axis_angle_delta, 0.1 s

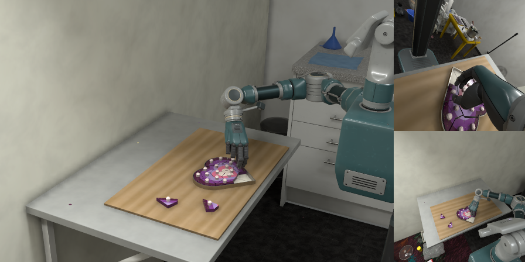R 450 -143 54, 0 0 -100, -58 82 0, 22, tips 15 28 125, 24 65 126, 6 65 126, -10 41 62, -22 41 54. Base. Camera -103 1299 849, 41 -82 -41, -89 -45 2

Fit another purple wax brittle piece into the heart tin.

position: -0.1 2.8 1.0; rotation: 0.09 -0.11 -0.99 0.7; gripper: 1.9; thumb: 0.0 0.3 0.0; index: 0.0 -0.2 0.0; middle: 0.0 -0.3 0.0; ring: 0.0 0.0 0.3; little: 0.1 -0.2 0.4
base: 0.0 0.0 0.0
